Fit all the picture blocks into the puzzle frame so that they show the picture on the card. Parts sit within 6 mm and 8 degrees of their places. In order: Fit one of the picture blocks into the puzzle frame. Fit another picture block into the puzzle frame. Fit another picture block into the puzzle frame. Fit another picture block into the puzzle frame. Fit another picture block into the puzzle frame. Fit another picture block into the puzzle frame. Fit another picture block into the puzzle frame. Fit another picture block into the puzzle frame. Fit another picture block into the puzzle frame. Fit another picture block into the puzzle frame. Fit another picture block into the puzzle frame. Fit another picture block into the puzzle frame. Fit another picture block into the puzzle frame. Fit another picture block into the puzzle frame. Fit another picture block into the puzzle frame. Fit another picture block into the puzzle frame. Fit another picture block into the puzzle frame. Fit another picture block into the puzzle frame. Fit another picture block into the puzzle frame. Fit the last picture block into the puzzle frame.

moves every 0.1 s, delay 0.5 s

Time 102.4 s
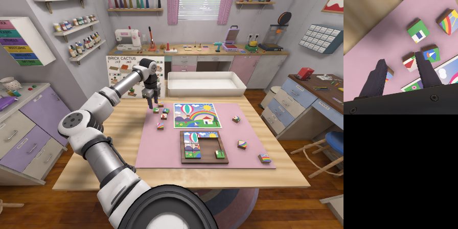C546 R473621389501600499559500580046e436575310

R502511510501511501500
R500507504501504500500
hold
R499501500
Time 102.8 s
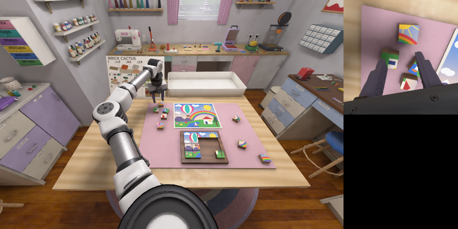C546 R478629406501600500596499528046e451578322

hold
hold
R500506500
R500511501
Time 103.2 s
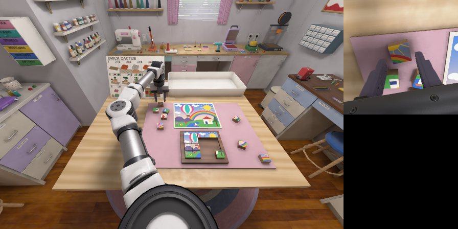C546 R479633410501600500599499513046e454579324

R500515501
R501514501
R501511500
R500506500500500500484
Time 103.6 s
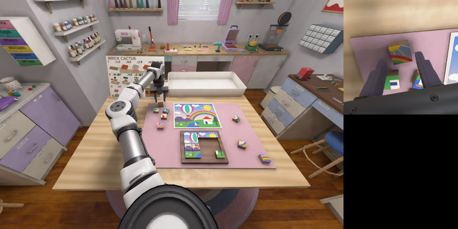C546 R479633410501600500599499513046e454580324

R500503500
R500502500
hold
hold
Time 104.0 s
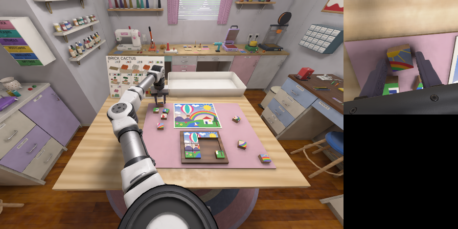C546 R479639411501600500599499514046e454582324

hold
hold
R500500500500500500495
hold
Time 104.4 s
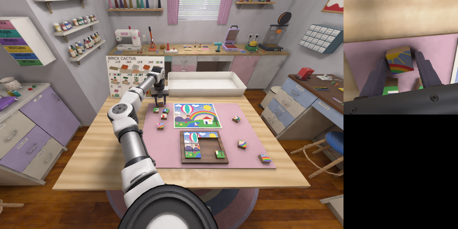C546 R479640411501600500599499514035e454583324

hold
R501491499
R502482497
R506474493
R512474487
R524478476500501500500e487496493
R534485466500502500500e484499491
R542492458499503500500
